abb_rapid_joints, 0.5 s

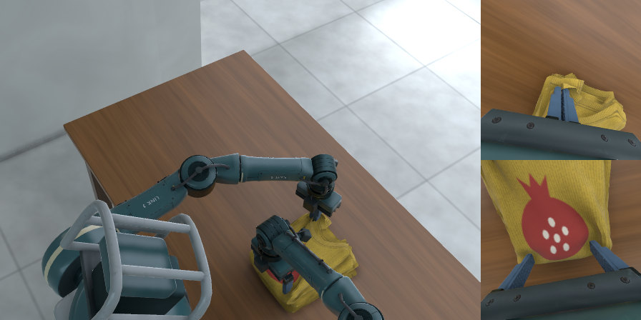R joints 110 19 -106 106 100 -76 90, 408 -25 864, 9 -1 -100, -10 -99 0, 104. L joints 100 -3 -108 38 -71 84 46, 612 19 873, 6 -1 -100, 11 -99 1, 2. Torso joints 267. Base. Camera -134 -429 2132, 45 44 -78, 74 -67 4
T_ROB_R: MoveAbsJ [109.8,18.6,-106.2,106.0,100.4,-76.1,90.0], vmax, fine, tool0;
T_ROB_R: g_MoveTo 103.5;
T_ROB_L: MoveAbsJ [100.0,-2.8,-107.7,38.4,-71.4,83.8,45.8], vmax, fine, tool0;
T_ROB_L: g_MoveTo 2.4;
Set_torso [266.9];
Set_base [0.0,0.0,0.0];

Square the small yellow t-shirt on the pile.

T_ROB_R: MoveAbsJ [109.6,18.5,-106.4,105.9,100.4,-76.1,89.9], vmax, fine, tool0;
T_ROB_R: g_MoveTo 103.6;
T_ROB_L: MoveAbsJ [100.3,-1.1,-107.8,40.7,-71.9,82.8,45.1], vmax, fine, tool0;
T_ROB_L: g_MoveTo 16.3;
Set_base [-0.1,-0.1,0.0];
